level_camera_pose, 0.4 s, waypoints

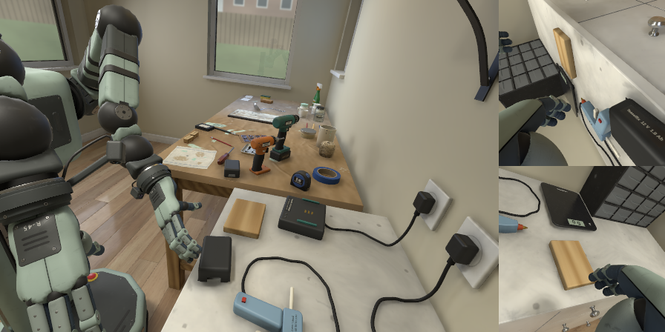R -150 277 184, 16 97 20, 46 11 -88, 81, tips 13 -23 97, 18 101 97, 4 102 98, -10 102 95. L -66 325 357, 81 58 10, -10 -4 99, 81, tips 12 29 92, 17 -108 92, 3 -107 93, -11 -108 90. Camera 416, 4 44 89, 100 -10 0
R462569296516597520546511412081t500500500i500500500m500500500r500500500 L484581339581558510490496599081t500500500i500500500m500500500r500500500

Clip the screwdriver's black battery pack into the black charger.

Ri500500499 L485585339i500500499
